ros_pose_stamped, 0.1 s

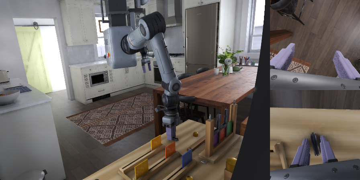R 115 -556 19, 0 0 -100, 81 59 0, 28. L 347 388 219, 10 -9 -99, -79 -61 -2, 94. Base. Camera -281 -1336 520, 26 93 -26, 95 -29 -8
right_pose: {position: {x: 0.1155, y: -0.5559, z: 0.0195}, orientation: {x: -0.454, y: -0.891, z: -0.001, w: 0.000}}
right_gripper: {position: 0.0279}
left_pose: {position: {x: 0.3471, y: 0.3881, z: 0.2194}, orientation: {x: 0.896, y: -0.439, z: 0.065, w: 0.021}}
left_gripper: {position: 0.0940}
base: {forward: 0.0000, left: 0.0000, turn_left: 0.000}

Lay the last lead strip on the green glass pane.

right_pose: {position: {x: 0.1155, y: -0.5559, z: 0.0135}, orientation: {x: -0.454, y: -0.891, z: -0.001, w: 0.000}}
base: {forward: -0.0001, left: -0.0002, turn_left: 0.000}
